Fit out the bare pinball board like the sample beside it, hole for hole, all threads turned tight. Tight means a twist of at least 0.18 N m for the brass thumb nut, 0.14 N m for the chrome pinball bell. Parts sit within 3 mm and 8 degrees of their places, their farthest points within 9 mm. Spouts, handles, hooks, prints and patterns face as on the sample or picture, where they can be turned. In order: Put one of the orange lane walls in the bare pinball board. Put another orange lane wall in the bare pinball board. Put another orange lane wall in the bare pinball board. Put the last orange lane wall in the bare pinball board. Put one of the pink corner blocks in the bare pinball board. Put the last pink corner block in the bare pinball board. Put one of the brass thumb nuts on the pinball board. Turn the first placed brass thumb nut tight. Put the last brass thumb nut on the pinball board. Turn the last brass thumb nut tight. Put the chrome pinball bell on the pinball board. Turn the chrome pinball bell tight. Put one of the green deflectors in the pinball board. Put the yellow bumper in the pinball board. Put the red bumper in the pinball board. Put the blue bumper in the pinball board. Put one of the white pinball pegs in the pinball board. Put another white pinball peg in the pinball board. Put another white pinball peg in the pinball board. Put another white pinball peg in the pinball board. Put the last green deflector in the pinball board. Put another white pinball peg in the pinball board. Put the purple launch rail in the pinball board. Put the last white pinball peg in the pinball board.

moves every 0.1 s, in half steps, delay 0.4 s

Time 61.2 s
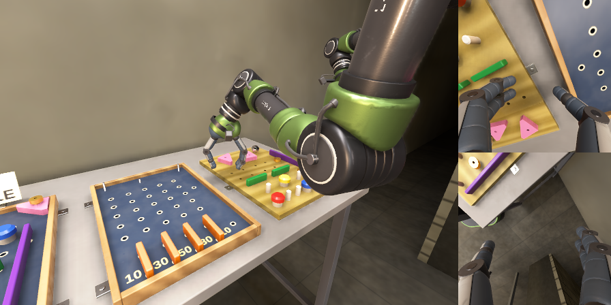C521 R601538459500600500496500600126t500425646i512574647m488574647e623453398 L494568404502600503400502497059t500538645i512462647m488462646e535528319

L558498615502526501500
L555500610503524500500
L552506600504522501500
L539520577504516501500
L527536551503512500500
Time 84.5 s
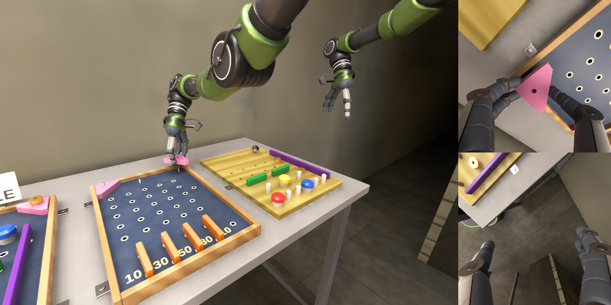C521 R601538459500600500496500600126t500425646i512574647m488574647e623452399 L450571422494600501482500402039t500528644i512472646m488472646e501496366

L502500497502500497500
L502506497502500494500
L502508494503502492500
L502508494
L502508494
L502508497
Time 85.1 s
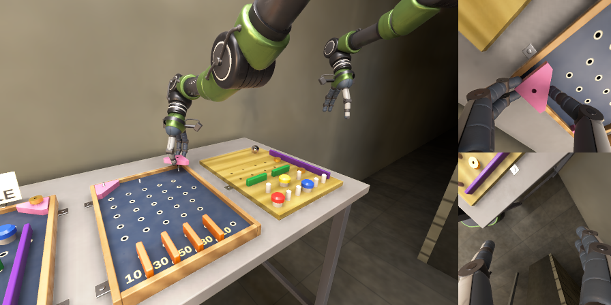C521 R601538459500600500496500600126t500425646i512574647m488574647e623452399 L451571421495600502482501402039t500528644i512472646m488472646e502497365

L502508497
L502508497
L502508497
L502508497
L503506495
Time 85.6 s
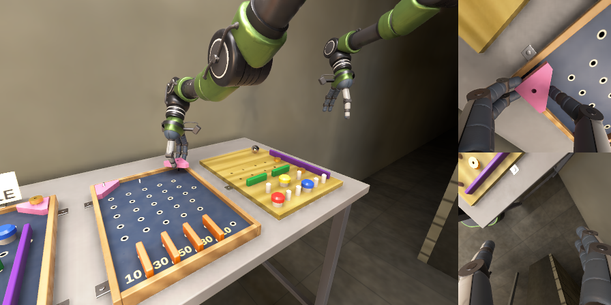C521 R601538459500600500496500600126t500425646i512574647m488574647e623452399 L451574421498600503481502402039t500528644i512472646m488472646e500496366

hold
hold
L504498498
hold
hold
